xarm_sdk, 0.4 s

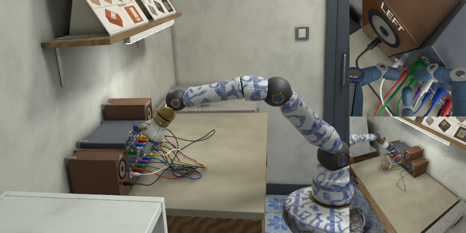R 716 222 137, 63 10 -77, 41 -88 22, 26, tips 0 -21 133, 17 10 132, -20 11 132. Base. Camera 85 1413 687, 35 -89 -30, -94 -34 -8
arm.set_servo_cartesian([716.3, 221.7, 136.5, 163.7, -36.7, 34.8])
arm.set_gripper_position(158)
arm.move_thumb(0.0, -20.9, 132.7)
arm.move_index(16.9, 10.1, 132.2)
arm.move_middle(-20.3, 11.0, 131.8)
base.move(0.0, 0.0, 0.0)

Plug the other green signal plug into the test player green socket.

arm.set_servo_cartesian([708.9, 220.8, 138.8, 163.7, -36.7, 34.8])
arm.set_gripper_position(162)
arm.move_thumb(0.0, -20.0, 132.7)
arm.move_index(17.1, 10.4, 132.2)
arm.move_middle(-21.0, 11.1, 133.0)
base.move(0.2, 0.0, 0.0)
